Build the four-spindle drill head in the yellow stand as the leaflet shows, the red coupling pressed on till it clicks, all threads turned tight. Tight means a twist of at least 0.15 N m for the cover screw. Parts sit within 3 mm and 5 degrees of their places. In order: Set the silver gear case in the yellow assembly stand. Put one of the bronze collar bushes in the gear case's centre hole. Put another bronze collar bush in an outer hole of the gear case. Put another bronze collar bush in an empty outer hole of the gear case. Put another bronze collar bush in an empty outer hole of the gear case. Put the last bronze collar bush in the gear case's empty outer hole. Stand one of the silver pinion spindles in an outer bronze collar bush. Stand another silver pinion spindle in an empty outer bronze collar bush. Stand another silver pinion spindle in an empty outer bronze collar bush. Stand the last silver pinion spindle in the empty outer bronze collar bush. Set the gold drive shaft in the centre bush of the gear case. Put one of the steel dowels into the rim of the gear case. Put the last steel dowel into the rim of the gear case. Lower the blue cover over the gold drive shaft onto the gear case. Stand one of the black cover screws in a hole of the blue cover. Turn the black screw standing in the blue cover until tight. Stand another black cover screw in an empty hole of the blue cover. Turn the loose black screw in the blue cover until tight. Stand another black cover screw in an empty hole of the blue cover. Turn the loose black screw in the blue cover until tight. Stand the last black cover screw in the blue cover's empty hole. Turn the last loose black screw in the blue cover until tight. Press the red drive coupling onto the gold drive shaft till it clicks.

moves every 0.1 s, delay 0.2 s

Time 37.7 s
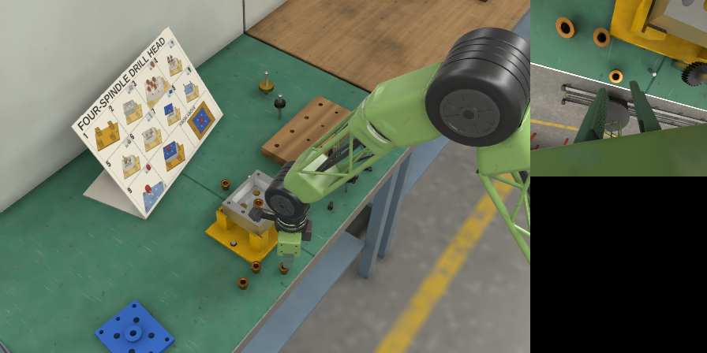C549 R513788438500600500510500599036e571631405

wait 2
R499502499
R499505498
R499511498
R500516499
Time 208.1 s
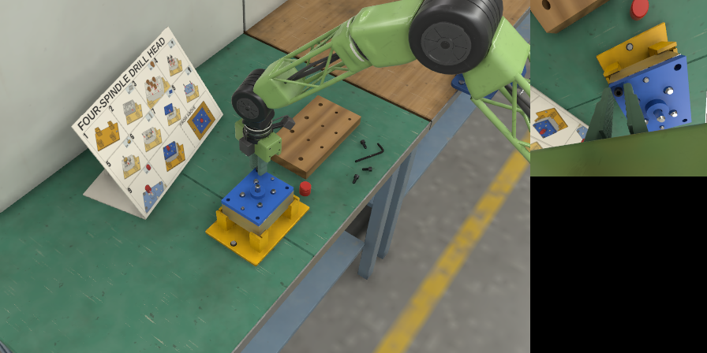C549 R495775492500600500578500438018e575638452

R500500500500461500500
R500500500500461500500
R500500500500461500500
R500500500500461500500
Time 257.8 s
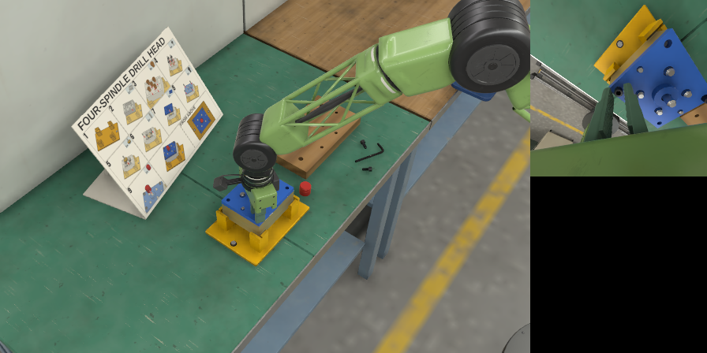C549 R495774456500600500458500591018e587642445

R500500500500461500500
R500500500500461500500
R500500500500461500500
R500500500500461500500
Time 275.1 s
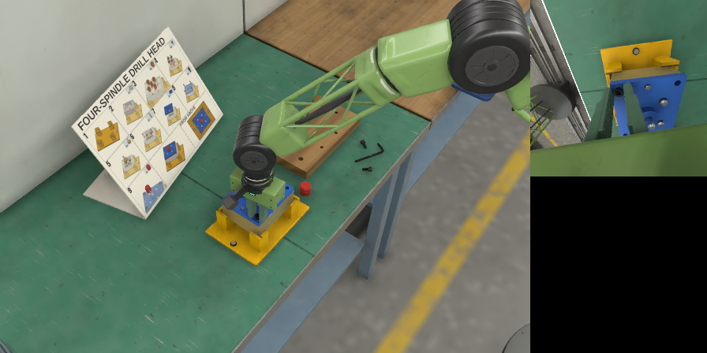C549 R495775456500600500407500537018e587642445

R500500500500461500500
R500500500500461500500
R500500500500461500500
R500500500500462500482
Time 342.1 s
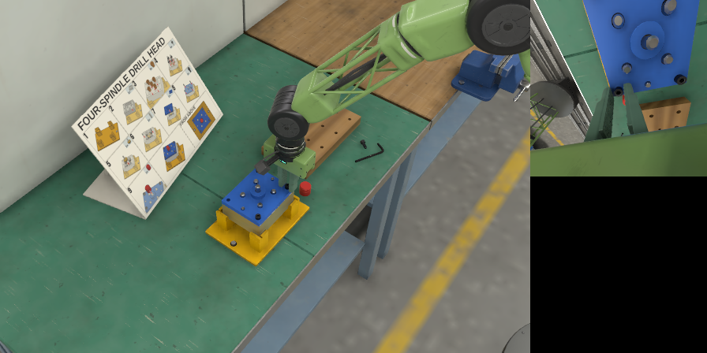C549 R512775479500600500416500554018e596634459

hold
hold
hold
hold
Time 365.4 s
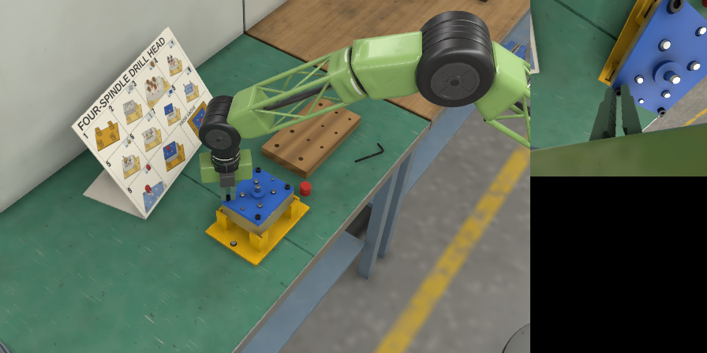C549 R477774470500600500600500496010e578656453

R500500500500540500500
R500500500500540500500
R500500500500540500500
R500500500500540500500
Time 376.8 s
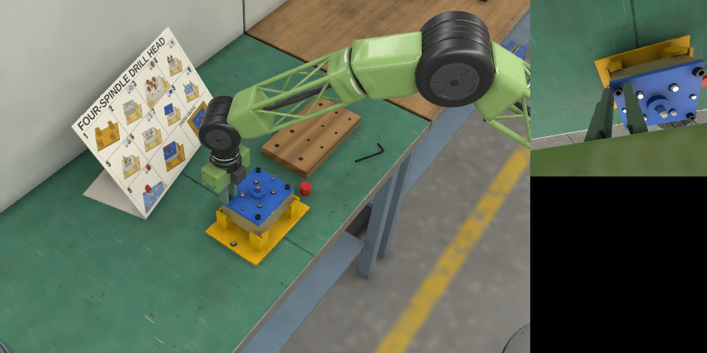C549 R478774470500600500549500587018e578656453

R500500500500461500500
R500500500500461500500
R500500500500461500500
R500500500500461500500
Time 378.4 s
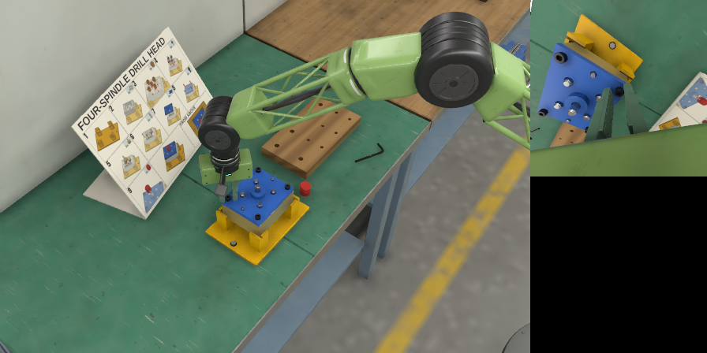C549 R478774470501600500406501467018e578657453

R500500500500491501500
hold
hold
hold
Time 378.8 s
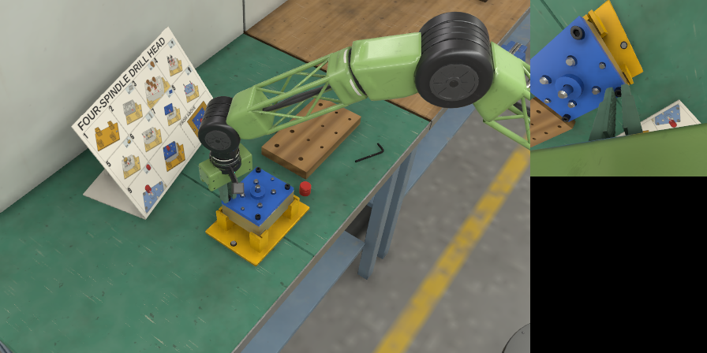C549 R478774470500600500419500441011e578656452

hold
hold
R500500500500517500500
R500500500500534500500
R500500500500539500500
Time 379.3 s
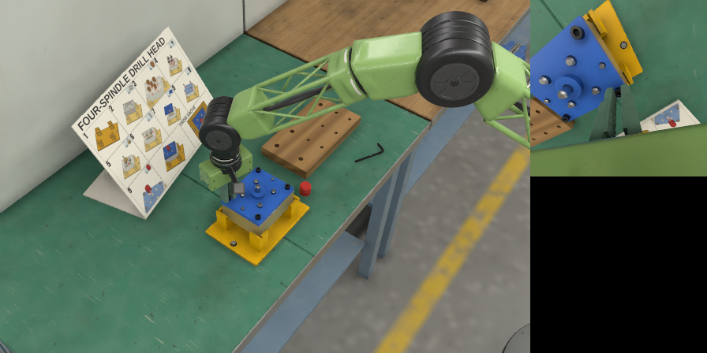C549 R478774470500600500417500444010e578656452

R500500500500539500500
R500500500500539500500
R500500500500539500500
R500500500500539500500
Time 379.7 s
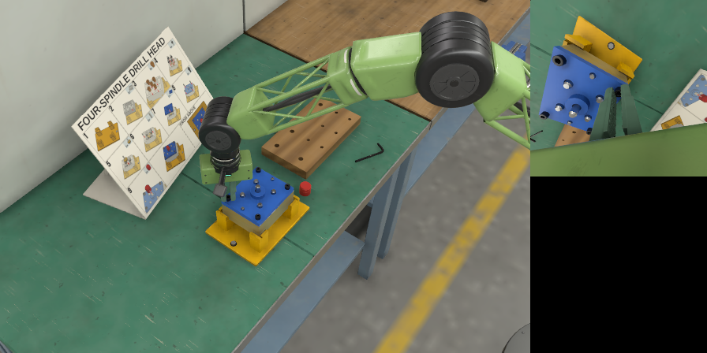C549 R478774470500600500400500493010e578656452

R500500500500539500500
R500500500500539500500
R500500500500540500500
R500500500500540500500
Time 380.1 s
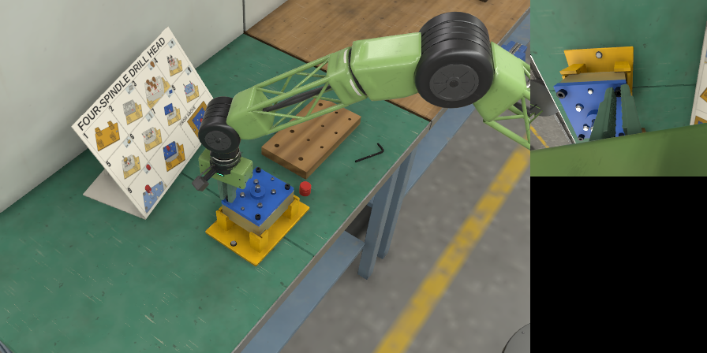C549 R477774470500600500418500557010e578656452

R500500500500539500500
R500500500500539500500
R500500500500539500500
R500500500500539500500
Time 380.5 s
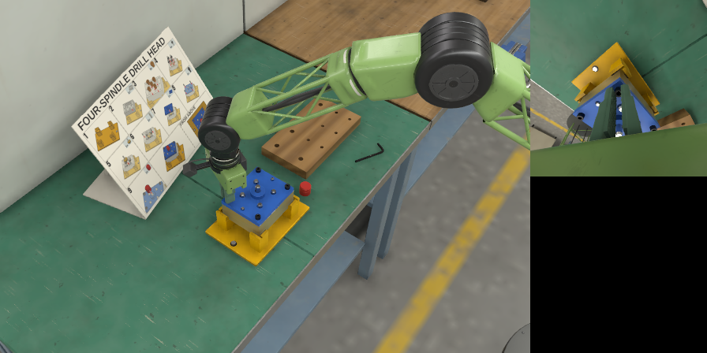C549 R477774470500600500465500594010e578657453

R500500500500539500500
R500500500500539500500
R500500500500539500500
R500500500500540500500
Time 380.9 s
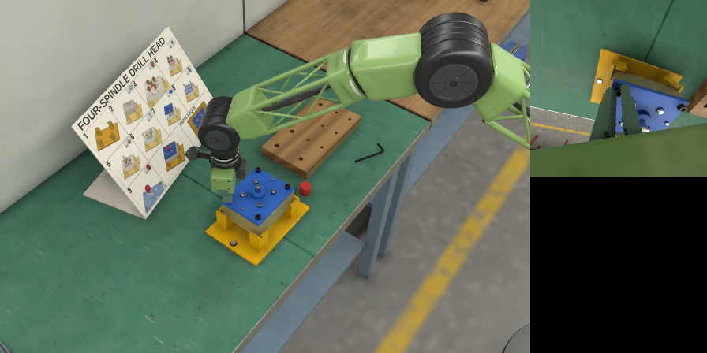C549 R477774470500600500524500597010e578657453

R500500500500540500500
R500500500500539500500
R500500500500539500500
R500500500500539500500
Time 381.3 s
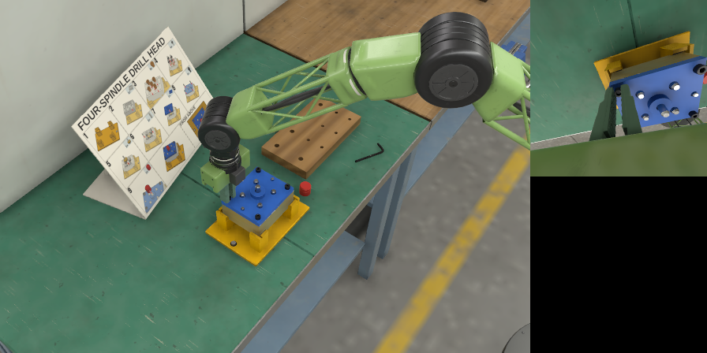C549 R477774470500600500575500566010e578657453

R500500499500539500500
R500500499500539500500
R500500500500539500500
R500500500500539500500
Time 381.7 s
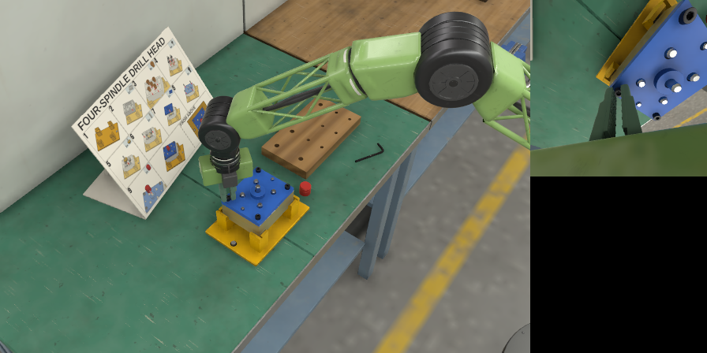C549 R478774470500600500599500511010e578657453

R500500500500539500500
R500500499500540500500
R500500499500540500500
R500500500500539500500
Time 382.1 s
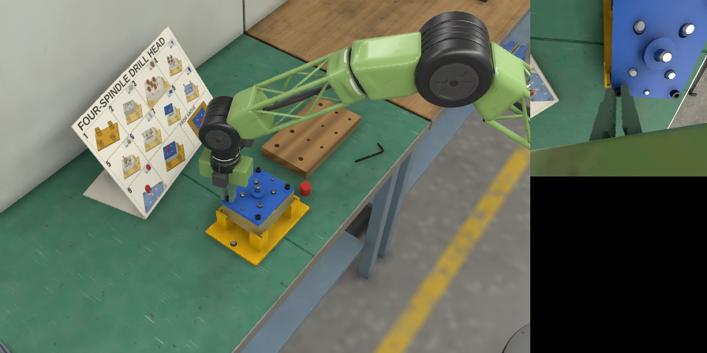C549 R478774470500600500588500453010e578656453

R500500500500539500500
R500500500500539500500
R500500500500539500500
R500500500500537500510
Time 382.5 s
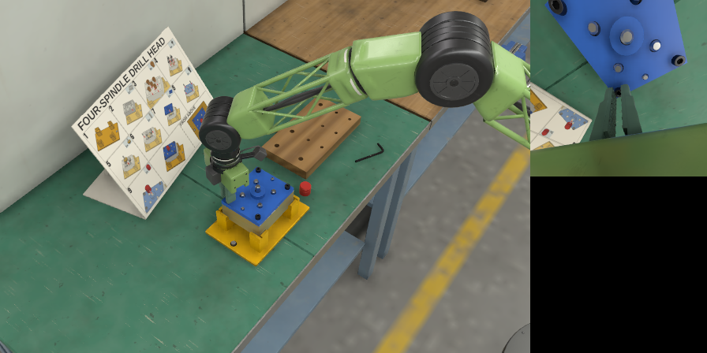C549 R478775470500600500546500411010e578656453

R500500500500524500508
R500500500500509499500
hold
hold
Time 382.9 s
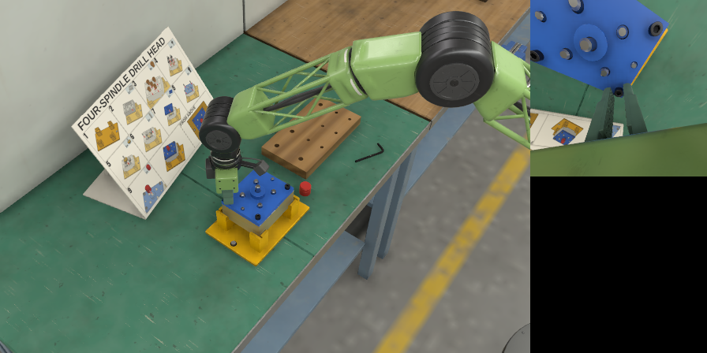C549 R478774470500600500503500400018e578657453

hold
R499500500500483501500
R499500500500466501500
R500499500500461500500
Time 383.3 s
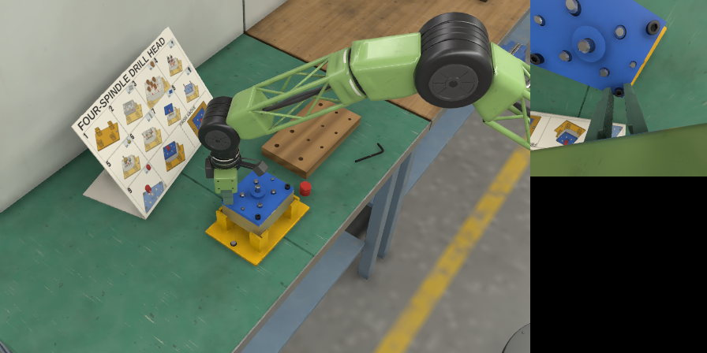C549 R478775470500600500507500400018e578657453

R501500500500461499500
R500500500500461500500
R500500500500461500500
R500500500500461500500
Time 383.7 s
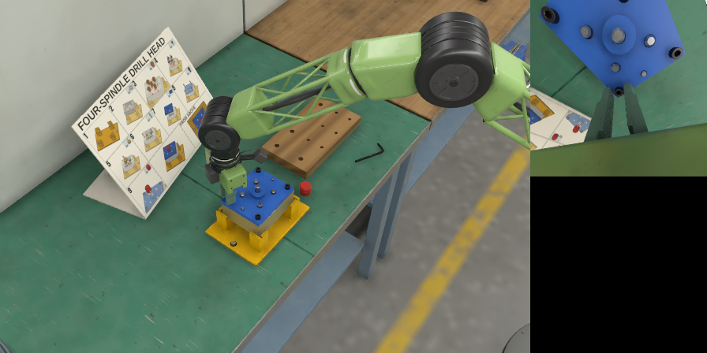C549 R478775470500600500561500421018e578657453

R500501500500461500500
R500500500500461500500
R500499500500460500500
R500500500500460500500
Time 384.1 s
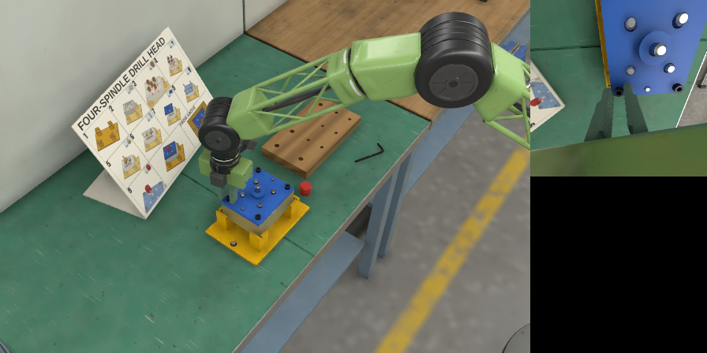C549 R478775470500600500595500470018e578657453

R500500500500461500500
R500500500500461500500
R500500500500461500500
R500500500500461500500
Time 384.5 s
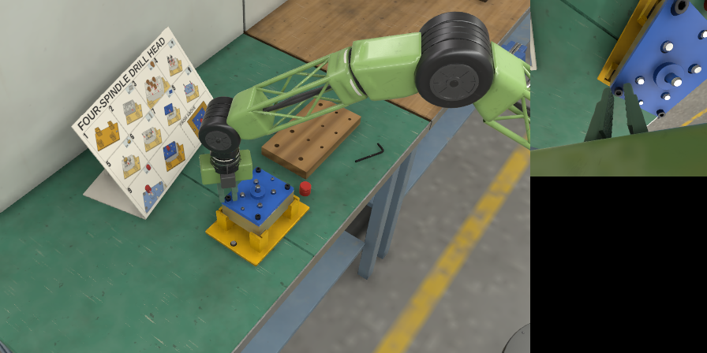C549 R477774470500600500595500530018e578656453

R500500500500461500500
R500500500500461499500
R500500500500461499500
R500501500500461500500
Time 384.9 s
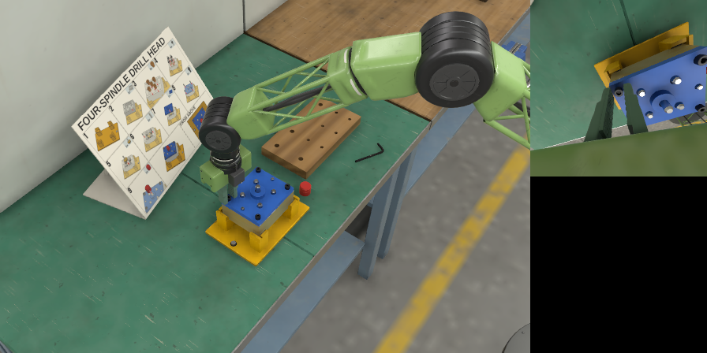C549 R477774470500600500562500579018e578657453

R500500500500461500500
R500500500500461500500
R500500500500461500500
R500499500500460500500
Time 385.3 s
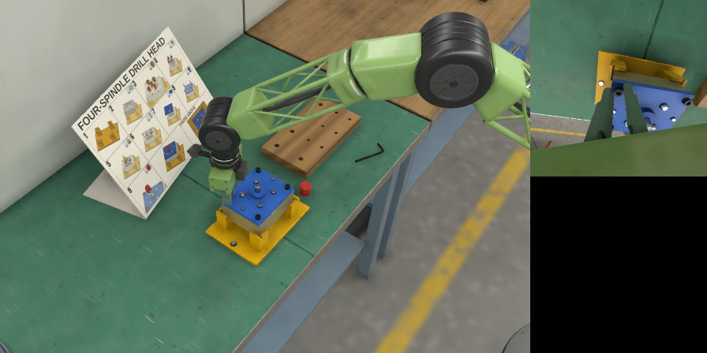C549 R477775470500600500506500600018e578657452

R500500500500460500500
R500501500500461500500
R500500500500461500500
R500500500500461500500
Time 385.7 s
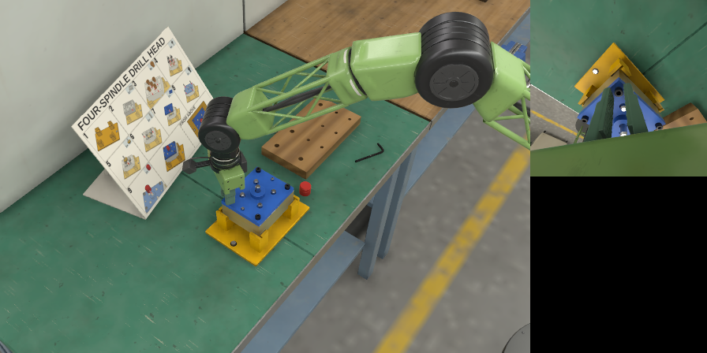C549 R477775470500600500448500585018e578656452

R500500500500461500500
R500500500500461500500
R500500500500461500500
R500500500500461500500
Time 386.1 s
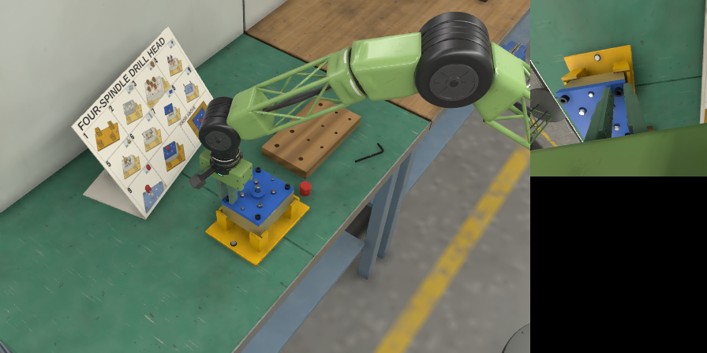C549 R477775470500600500409500541018e578656453

R500500500500461500500
R500500500500461500500
R500500500500461500500
R500500500500462500482
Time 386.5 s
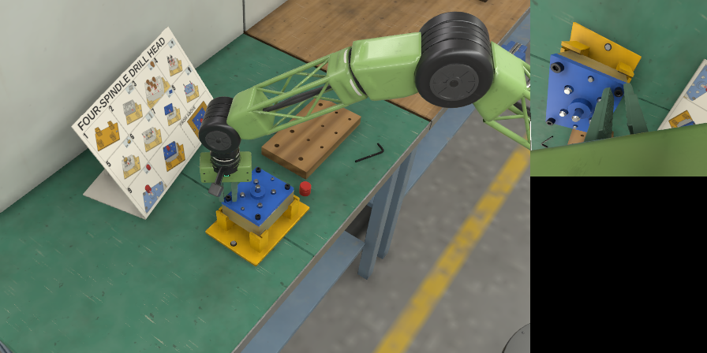C549 R477775470500600500402500482018e578656453

R500500500500476500500
R500500500500492500500
hold
R500499500500500500500
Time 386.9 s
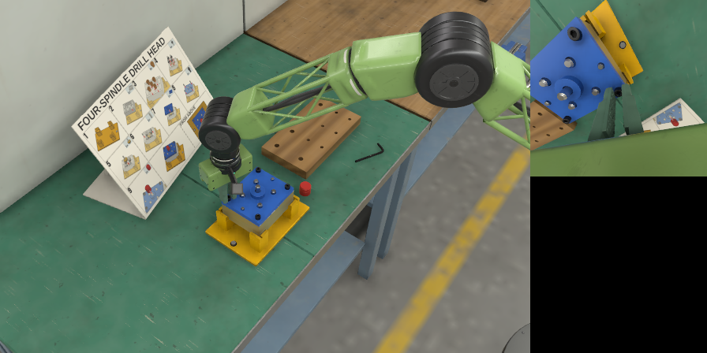C549 R477775470500600500419500442011e578656453

hold
hold
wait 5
R500498500500517500500
R500498500500534500500
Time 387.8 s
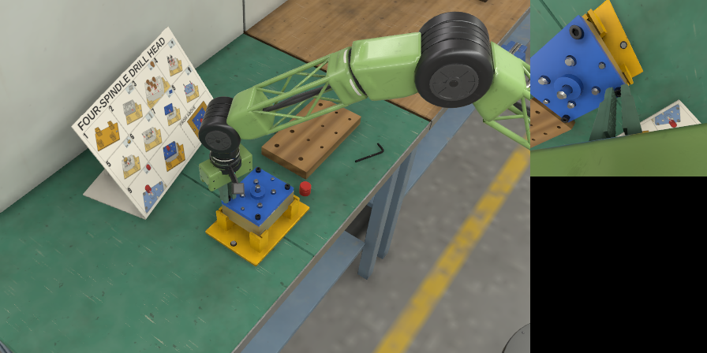C549 R477775470500600500419500441010e578656453

R500499500500539500500
R500499500500539500500
R500499500500539500500
R500499500500539500500
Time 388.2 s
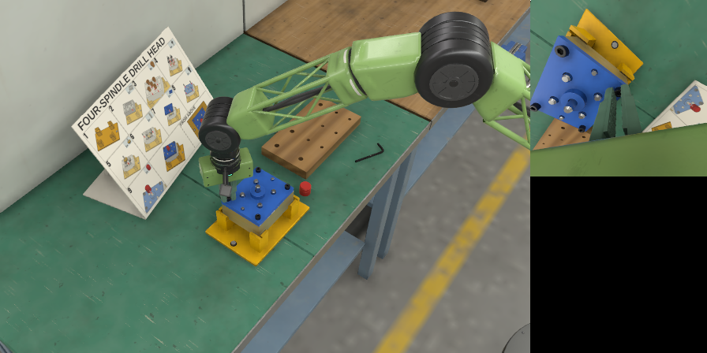C549 R477775470500600500401500486010e578656453

R500499500500539500500
R500499500500539500500
R500499500500539500500
R500499500500539500500
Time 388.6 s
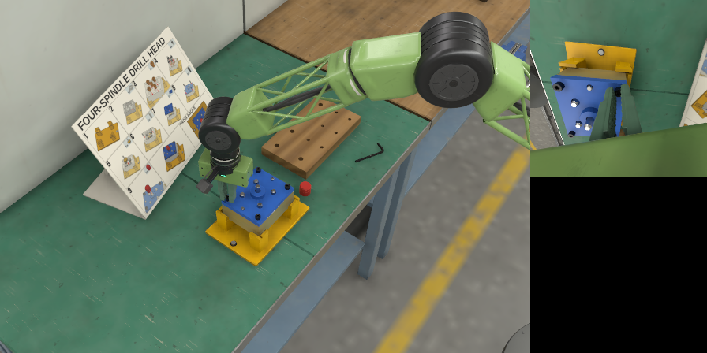C549 R477775470500600500410500544010e578656453

R500499500500539500500
R500499500500539500500
R500499500500540500500
R500499500500540500500
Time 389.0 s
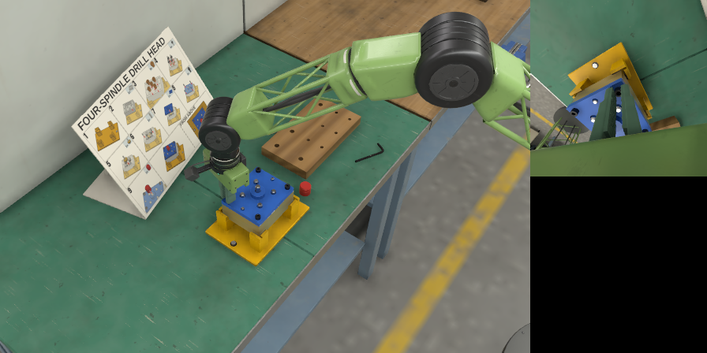C549 R478775470500600500451500587010e578657453

R500499500500539500500
R500499500500539500500
R500499500500539500500
R500499500500539500500
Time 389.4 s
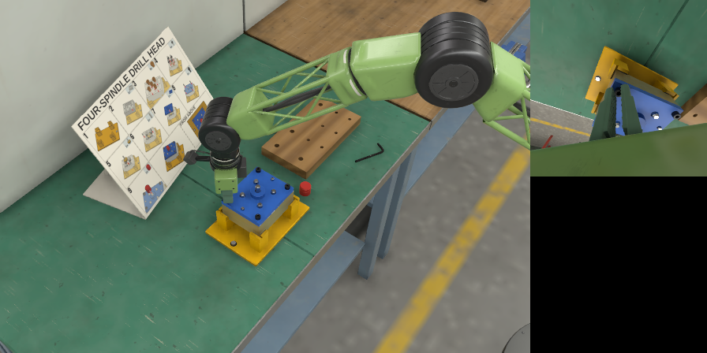C549 R478775470500600500510500600010e578657453

R500499500500539500500
R500499500500539500500
R500499500500539500500
R500499500500539500500
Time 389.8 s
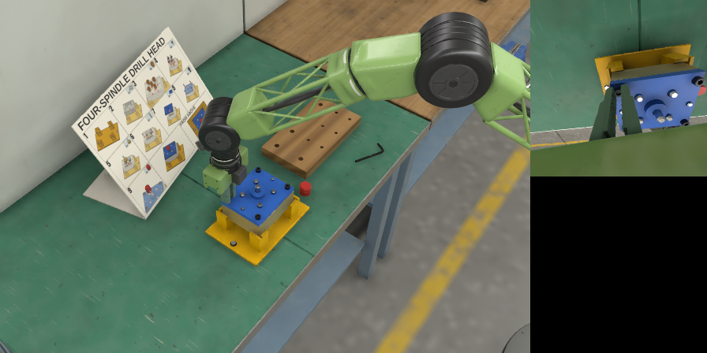C549 R478775470500600500564500577010e578657453

R500499500500540500500
R500499500500540500500
R500499500500539500500
R500499500500539500500
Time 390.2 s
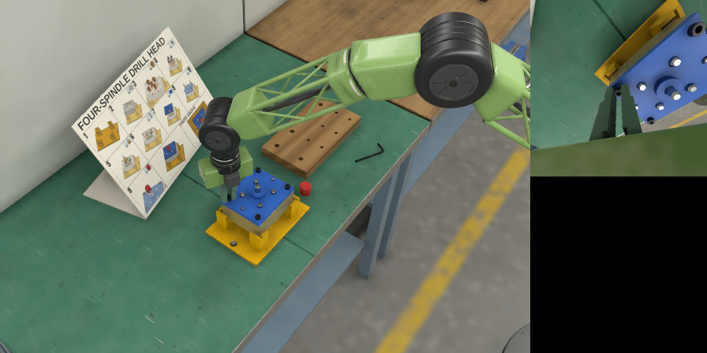C549 R478775470500600500597500526010e578657453

R500499500500539500500
R500499500500539500500
R500499500500539500500
R500499500500539500500
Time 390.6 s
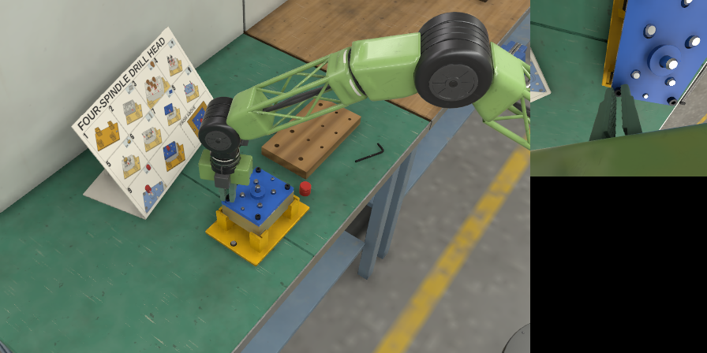C549 R478775470500600500597500474010e578657453

R500499500500539500500
R500499500500540500500
R500499500500540500500
R500499500500539500500
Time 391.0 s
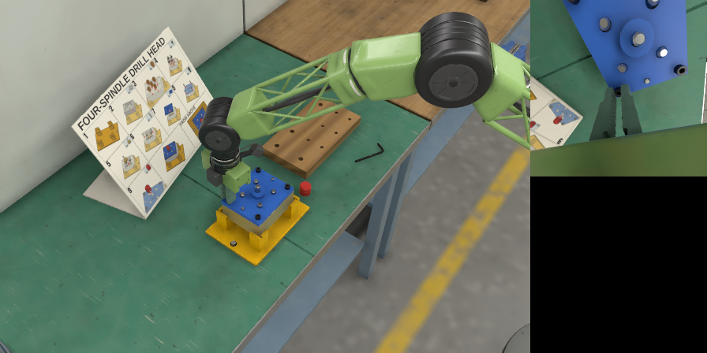C549 R477775470500600500559500419010e578657453

R500499500500537500510
R500499500500524500508
hold
R500500500500501500500
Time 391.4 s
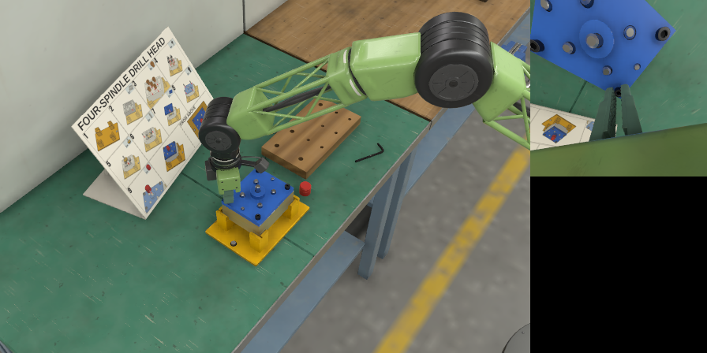C549 R477775470500600500511500401013e578657453

hold
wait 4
R500501500
hold
R500501500
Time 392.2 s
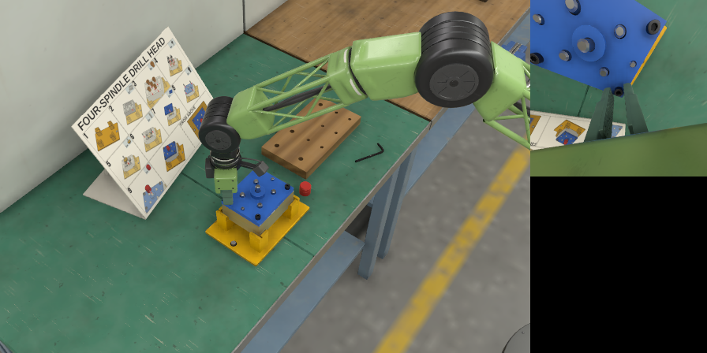C549 R477775470500600500503500400018e578656453

hold
hold
R500500500500483500500
R500499500500467500500
R500499500500461500500
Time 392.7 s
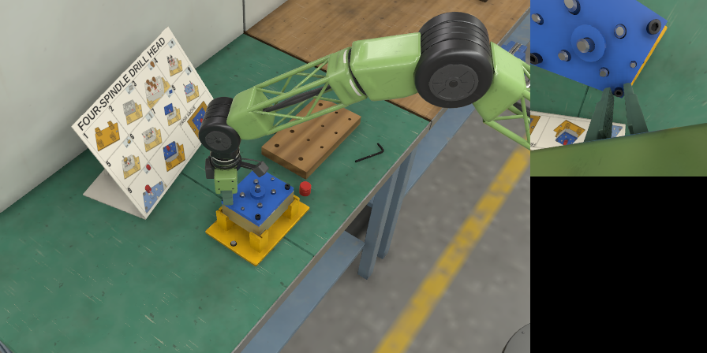C549 R477775470500600500514500401018e578657453

R500500500500461500500
R500500500500461500500
R500500500500461500500
R500500500500461500500
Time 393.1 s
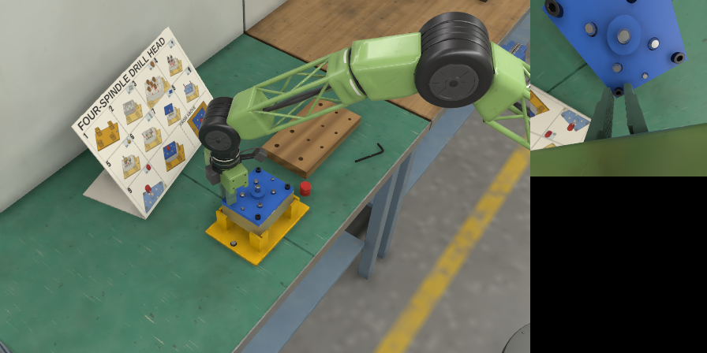C549 R477775470500600500567500426018e578657453

R500500500500461500500
R500500500500461500500
R500500500500460500500
R500500500500460500500
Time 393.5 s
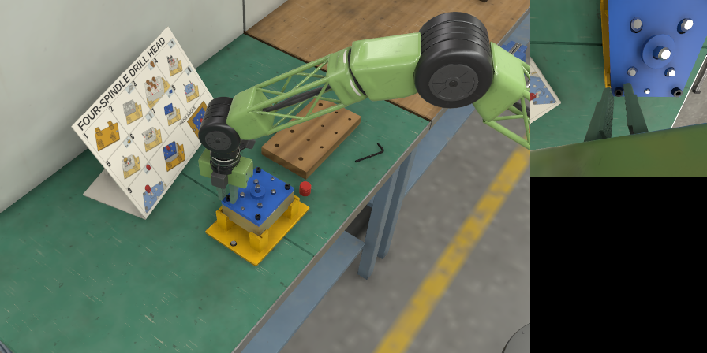C549 R477775470500600500595500470018e578657453

R500500500500461500500
R500500500500461500500
R500500500500461500500
R500500500500461500500
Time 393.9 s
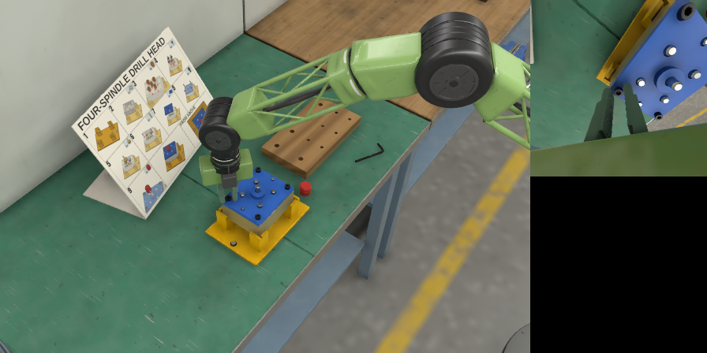C549 R477775470500600500593500537018e578657453

R500500500500461500500
R500500500500461500500
R500500500500461500500
R500500500500461500500
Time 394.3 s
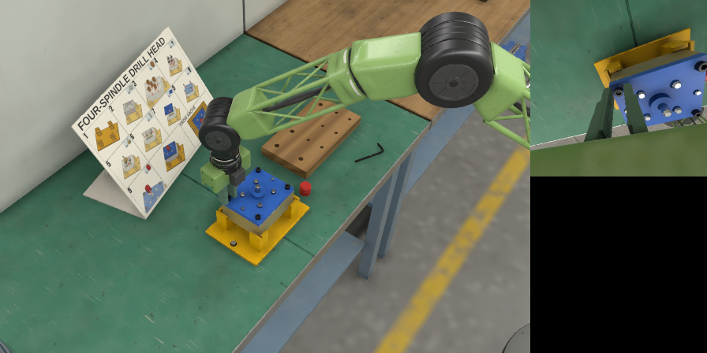C549 R477775470500600500556500583018e578657453

R500500500500461500500
R500500500500461500500
R500500500500461500500
R500500500500460500500
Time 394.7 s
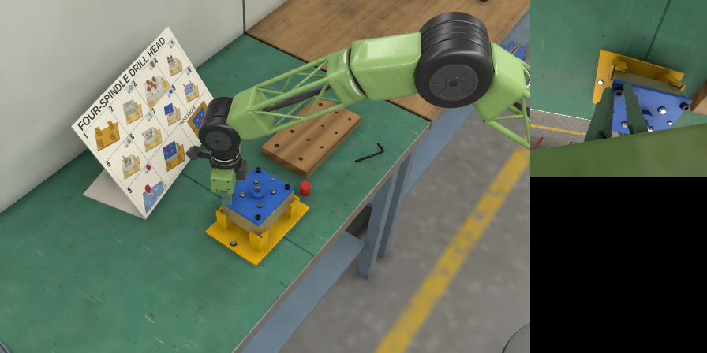C549 R477775470500600500499500600018e578657453

R500500500500460500500
R500500500500461500500
R500500500500461500500
R500500500500461500500
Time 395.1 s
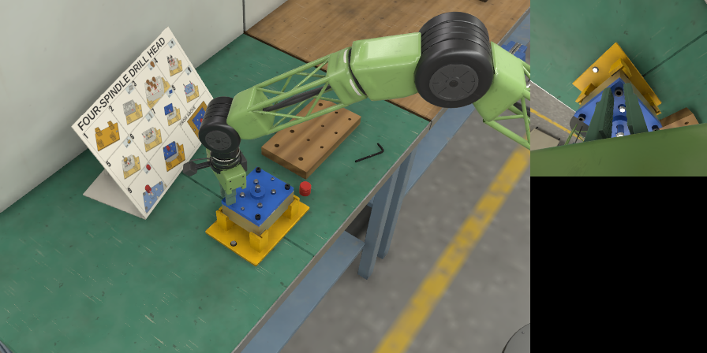C549 R477775470500600500442500581018e578657453

R500500500500461500500
R500500500500461500500
R500500500500461500500
R500500500500461500500
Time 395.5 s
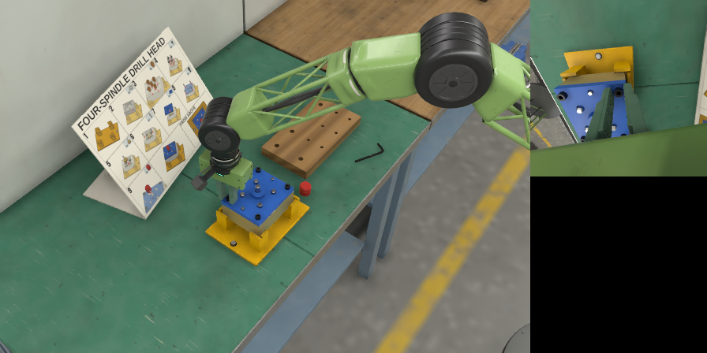C549 R477775470500600500409500541018e578657453

R500500500500461500500
R500499500500461500500
R500500500500461500500
R500501500500462500482
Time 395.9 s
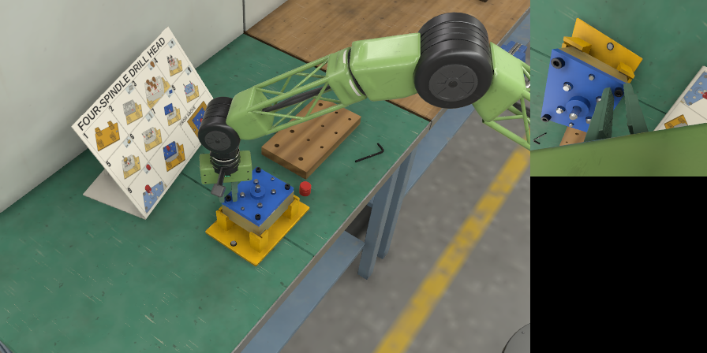C549 R478775470500600500402500482018e578657453

R500500500500476500500
R500499500500492500500
hold
hold
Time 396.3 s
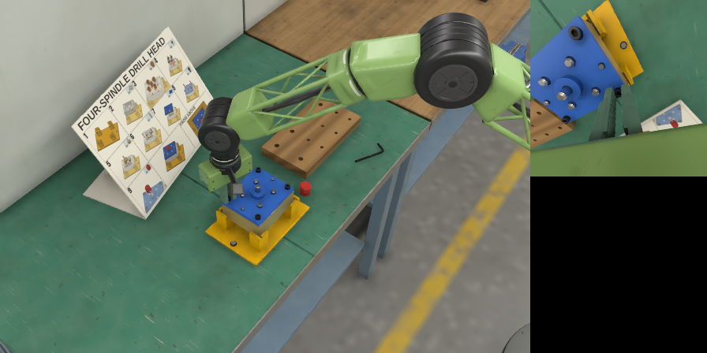C549 R478775470501600500419501442011e578657453

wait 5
R500498500
hold
hold
R500498500500516501500
R500498500500533501500
